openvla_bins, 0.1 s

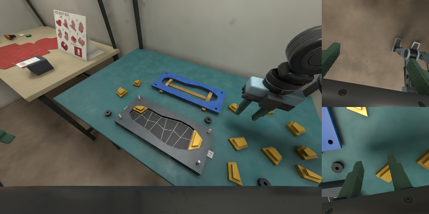R 294 23 366, 0 63 78, 89 35 -29, 40. L -452 79 271, 0 63 78, 100 0 0, 110. Base. Head 0 52. Camera 389, 0 -62 -78

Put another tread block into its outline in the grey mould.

150 121 134 128 128 128 92 128 128 128 128 128 128 255 128 128 128 128 128
